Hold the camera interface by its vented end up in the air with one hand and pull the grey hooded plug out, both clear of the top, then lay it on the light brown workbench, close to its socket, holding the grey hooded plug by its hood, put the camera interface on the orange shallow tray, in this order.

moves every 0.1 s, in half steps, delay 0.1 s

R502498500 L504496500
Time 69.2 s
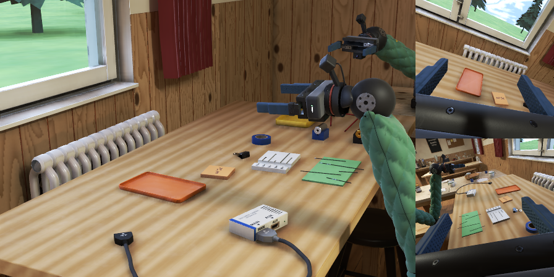C516 R610556716439507421421496561110e749614788 L534558554415507551550485585110e629665493

Re504486506
Re514464514
R504496500e519448520
Re519444520
Re520446518 L502498500
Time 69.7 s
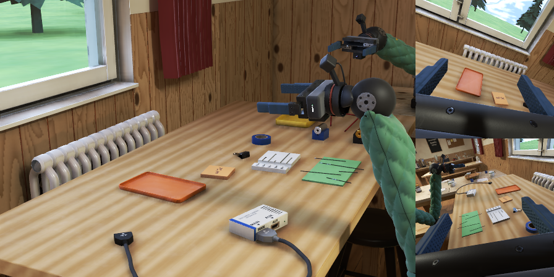C516 R610556716439507421421496561110e753604792 L534558554415507551550485585110e629665493

Re518446516
Re514446514
Re512448512
Re510450510
Re512452510
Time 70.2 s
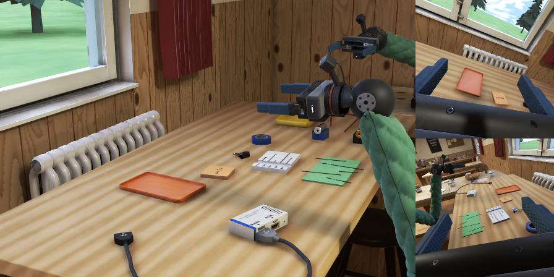C516 R610556716439507421421496561110e758590795 L534558554415507551550485585110e629665493

hold
hold
Re494500500
hold
hold
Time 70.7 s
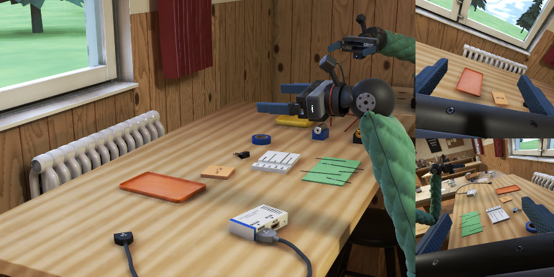C516 R610556716439507421421496561110e759585796 L534558554415507552550485585110e629665493

hold
R500502492504500498500 L502500496498502498500
R496510482508502494500 L500506492494502494500
R489522466514504488500 L496514484488504488500
R483534450520504482500 L496520480484506484500
R478540437525506477500e444420509 L495522476482508482500
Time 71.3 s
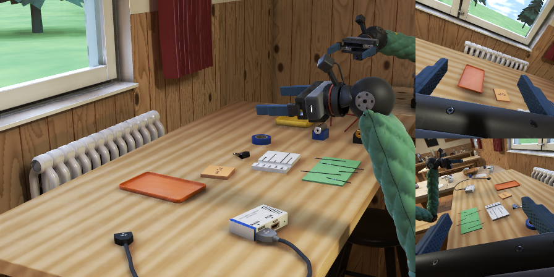C516 R608559711439516423421497562110e755578797 L533560552416515553551487585110e629661487

R476544435527506475500e436406506 L495524476482508482500
R476546433529506475500e426406502 L495524476482506482500
R478546435529508475500 L497524476482506482500
R478548433531508475500 L497524476480508482500
R476546429531506475500 L497522476481508480500
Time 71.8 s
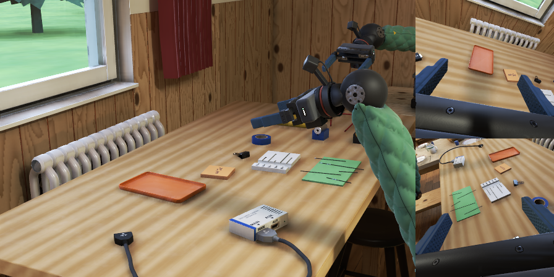C516 R601572694442546433425500566110e737555798 L531567546424536554555492583110e630651477

R472546419527506475500 L497522476482506480500
R470544413525506479500e375424463 L499522476482506482500
R470540407520506482500 L499522476482508482500
R468534405514504488500 L499520476480508482500
R468528403508502492500 L499520476482506482500
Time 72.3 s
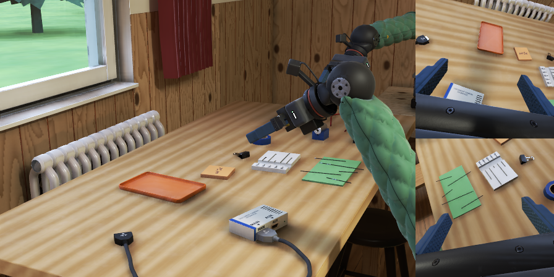C516 R592584673450569448428500569110e706538789 L529574539435557551559495580110e628642468

R468526401504502496500e383482445 L499520476480506482500
R466522399e389486443 L499522476483508480500
R465518397498500502500e393500441 L499520474482508480500
R467518397496500504500e398510437 L499522474482506482500
R466516399496500506500e404516438 L499518476482506482500
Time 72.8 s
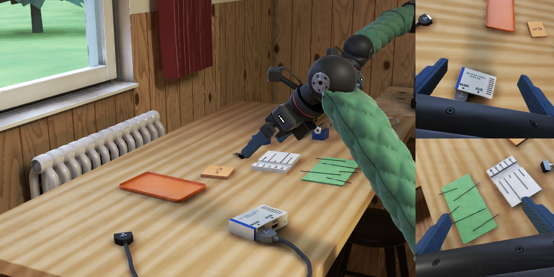C516 R582590647451571449428500570110e679535775 L528581533450574544564498577110e626632462

R466516399e404522434 L499518476480508482500e499440462
R467516397496500504500e406526430 L499518474480508482500e505428456
R465516397496500504500e408530426 L501520474482506482500e503432462
R467516397496500504500e414534424 L501518476484506484500e503440468
R464516399496502504500e418538420 L500514482486504486500e501446474
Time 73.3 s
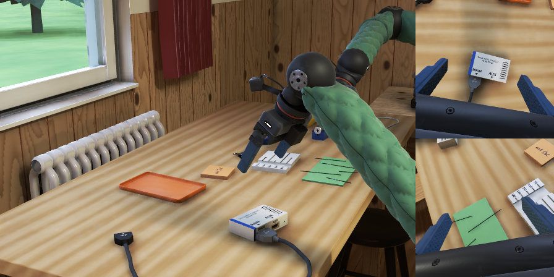C516 R572596621449568447428500570110e656540758 L527587526465588533568499573110e627617453

R465516397496502506500e420538416 L500506486490504490500e498454480
R466518399496500506500e428540416 L502502494e498476490
R467516397496500506500e430540412
R467516397496500504500e434542410
R465516397496500504500e436540402
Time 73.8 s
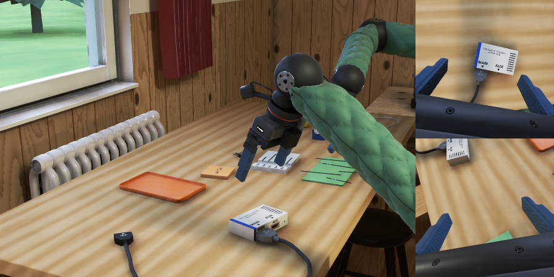C516 R562601594447565446428500570110e637549738 L526589524471591529570499571110e627611451

R465518397496500504500e442538403
R464518399496500504500e448538403
R464518399496500504500e452544401
R464520403496500504500e456542401 Le500498500
R462526413e462540407
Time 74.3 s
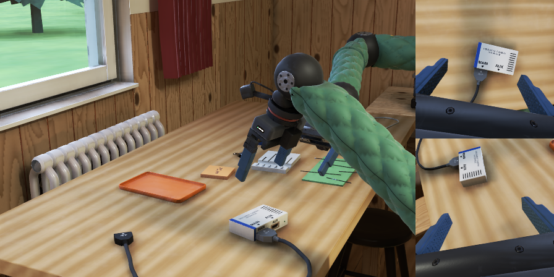C516 R551606568445562443428500570110e624558714 L526589524471591529570499572110e627611451

R462532431498502504500e470534417
R469530453e481532440 L502496502498500500500
R479520473
R490504494
hold
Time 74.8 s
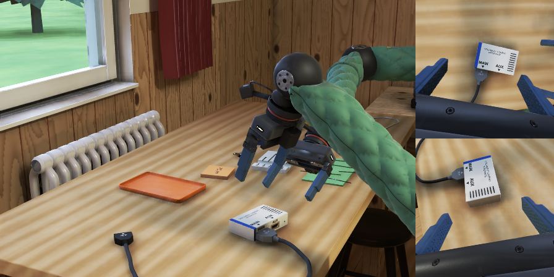C516 R542613554444560443429500570110e620564702 L526589524471591528570500572110e626611451

hold
R504498500
hold
L504496500
hold
